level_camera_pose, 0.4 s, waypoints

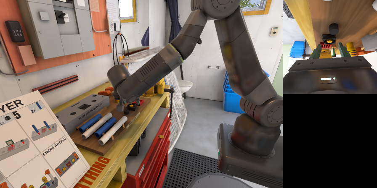R -60 321 652, 9 75 65, -99 0 14, 58. Base. Camera 376, -1 39 92, 100 3 0
R485580413509575565401500514058 B500500500

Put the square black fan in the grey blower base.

R485583413509575565401500514058
